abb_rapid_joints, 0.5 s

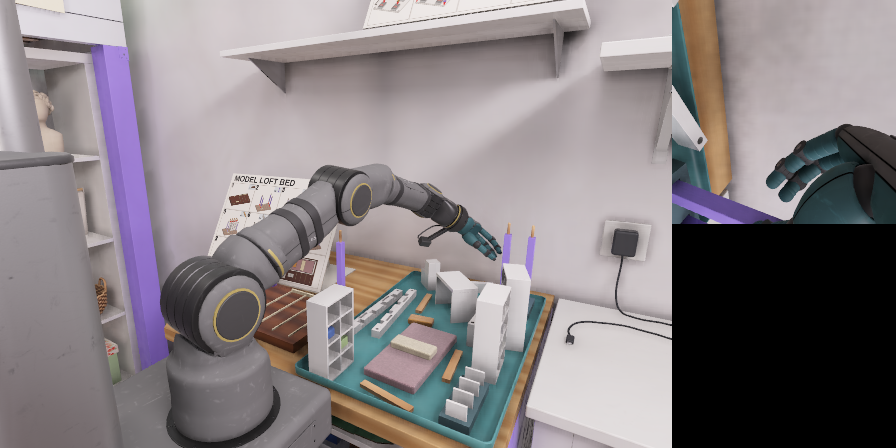R joints 10 60 6 48 -66 38 16, 710 -203 117, 0 -75 -66, 100 0 0, 25, tips 12 21 105, 21 58 105, 5 58 105. Torso joints 490. Base. Camera -252 -389 438, 81 53 -26, 54 -84 -2
MoveAbsJ [10.2,60.0,6.2,47.9,-65.9,38.4,15.7], vmax, fine, tool0;
g_MoveTo 24.5;
Set_thumb [12.4,20.7,104.5];
Set_index [20.6,57.7,105.4];
Set_middle [5.5,57.9,105.3];
Set_torso [490.3];
Set_base [0.0,0.0,0.0];

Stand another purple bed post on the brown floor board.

MoveAbsJ [12.2,62.6,6.2,46.1,-65.6,36.2,14.9], vmax, fine, tool0;
g_MoveTo 24.9;
Set_thumb [12.5,20.7,104.5];
Set_middle [5.4,58.3,105.3];
